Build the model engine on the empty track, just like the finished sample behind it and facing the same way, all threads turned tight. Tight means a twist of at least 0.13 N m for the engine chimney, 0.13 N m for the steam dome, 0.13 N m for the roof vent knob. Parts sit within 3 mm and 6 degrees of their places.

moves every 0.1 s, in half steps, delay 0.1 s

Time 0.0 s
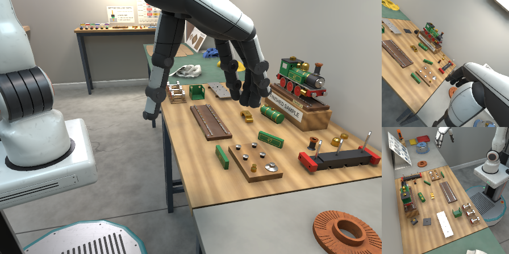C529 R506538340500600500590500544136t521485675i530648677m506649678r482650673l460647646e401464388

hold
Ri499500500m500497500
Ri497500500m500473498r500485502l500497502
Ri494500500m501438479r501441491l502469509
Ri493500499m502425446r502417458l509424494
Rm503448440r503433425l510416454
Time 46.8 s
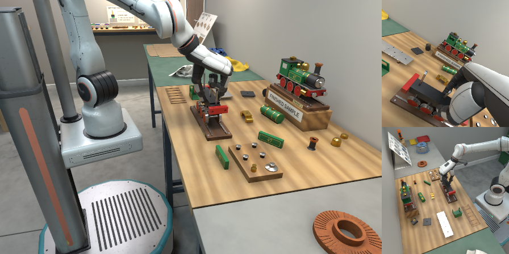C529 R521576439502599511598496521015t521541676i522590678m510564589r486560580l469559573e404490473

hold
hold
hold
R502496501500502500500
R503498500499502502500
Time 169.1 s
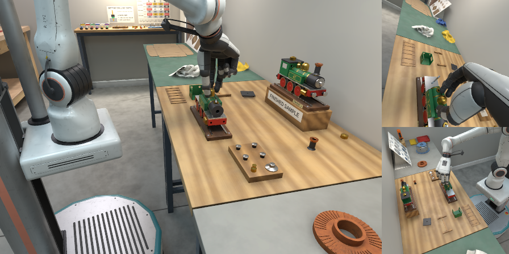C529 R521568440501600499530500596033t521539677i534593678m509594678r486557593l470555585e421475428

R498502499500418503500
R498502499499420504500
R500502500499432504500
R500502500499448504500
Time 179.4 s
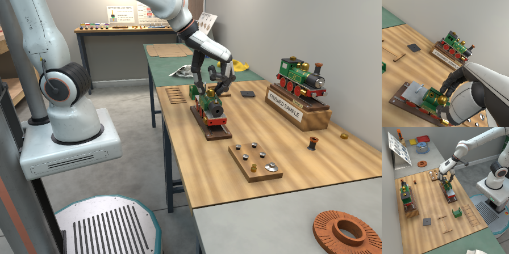C529 R520569440500600500598500518033t521539677i533594678m509593678r486557593l469555584e390475432

R501498498500466500500
R500498500502462501500
R500500500502458501500
R501500498501456498500
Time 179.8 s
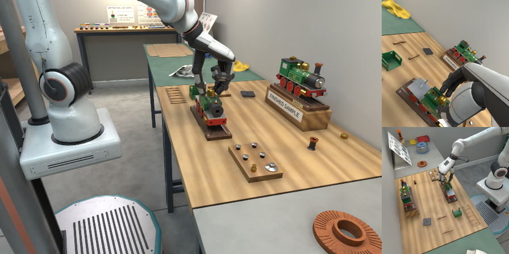C529 R520569440500600500589500545033t521539677i533594678m509593678r486557593l469555584e395474433

R500500497502452501500
R500500497502444501500
R501500498502438501500
R498502499500434503500
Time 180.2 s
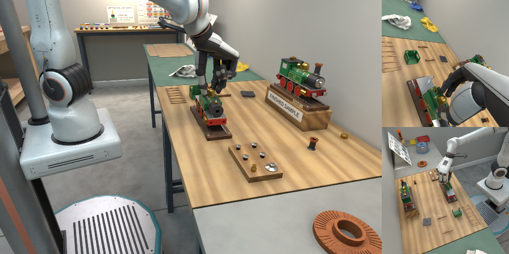C529 R521569440501600500561500579033t521539677i533594678m509593678r486557593l469555584e408474431

R498502499500428503500
R501502498500424503500
R501500498500420503500
R498502499500420503500
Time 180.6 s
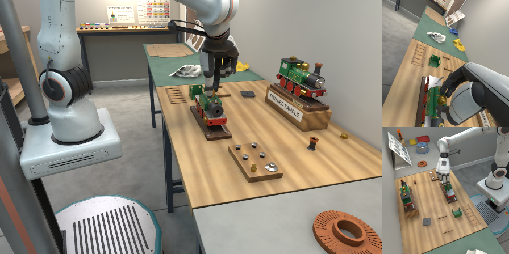C529 R521569440501600500516500599033t521539677i533594678m509593678r486557593l469555584e421475428

R498502499499420504500
R500502500499430504500
R500500500497446503500
R498500499497470503500
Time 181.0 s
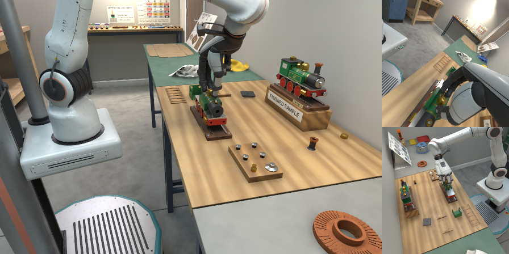C529 R521569440501600500461500592033t521539677i533594678m509593678r486557593l469555584e438480426

hold
hold
hold
hold
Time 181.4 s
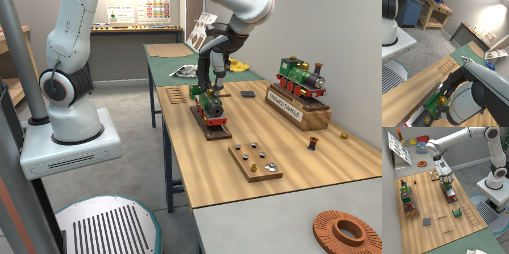C529 R521569440500600499454500589033t521539677i533594678m509593678r486557593l469555584e442481427

hold
Rt500506500i500497501m500496501
R498500499500498500500
Rt500505500i500495500m500495500
Rt500505500i500493500m500494500
Rt500505500i500494500m500494500
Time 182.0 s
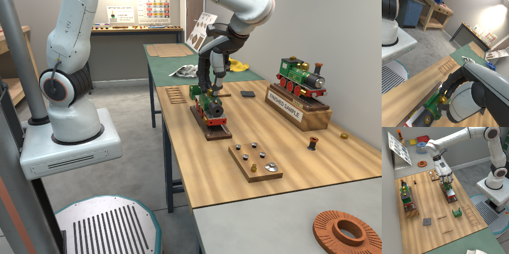C529 R521569440500600500453500588023t522545677i533590678m509589678r486557593l469555584e442481427

Rt499500500i500494500m500499500
Rt500504498i500497499m500497498l501500500
Rt501512496i499494498m499493497r500501497l501501498
Rt501516495i499494497m499492496r500500496l501501496
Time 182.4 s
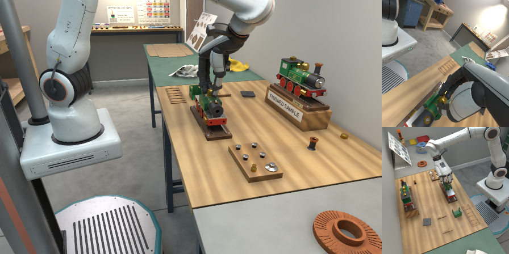C529 R521569440500600499453500588018t522546677i534585679m509586678r486557593l470555584e442481427

R498498499500504500500t501515496r500500496
R498498499500522500500i499494498m500493497r500500496l501501496
R497496500501542498500r500500496l501501497
R497498500500560497500t501514496i498493498r500501496l501501497
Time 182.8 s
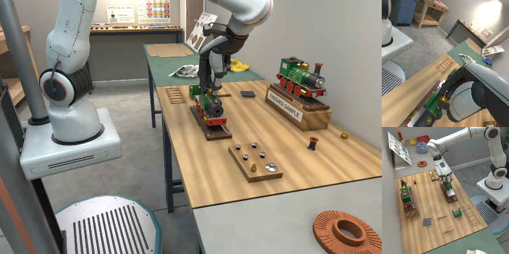C529 R521569440499600499463500593015t522548676i534585678m509585678r486557588l470557579e441481427

R497498500500574497500t502517495i498491497m500492497r500501496l500501497
R497498500500578497500t502519495m500491497r499501496l500501497
R497498500500578497500t502520494i498490497m500490496r499501496l500501497
R497498500500578497500l500501497
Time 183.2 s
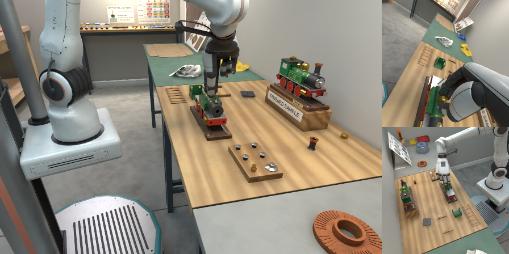C529 R521569440499600499517501599015t522548677i534585678m509585678r486558583l470558575e427476427

R496498502500574497500r500502498l500501498
R496498502500568497500
R497498500500562497500r500502499
R499498502500558497500
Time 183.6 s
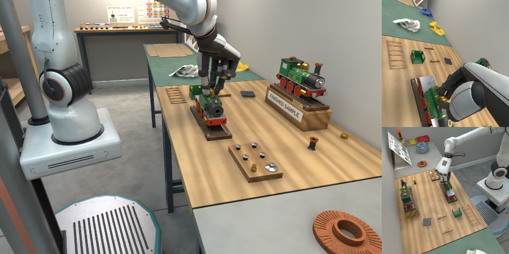C529 R521569440499600500566501575015t522548677i534584678m509585678r486560580l469560573e410474431

R499498502498552496500
R499498502498548496500
R499498502498544499500
R499498502498540499500
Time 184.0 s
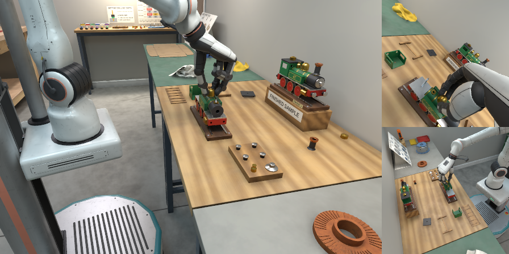C529 R520569440500600500590500545015t522548677i534584678m509585678r486560580l469560572e397474433

R499498502498536499500
R499498502498532499500
R499498502498530499500
R499498502498530499500
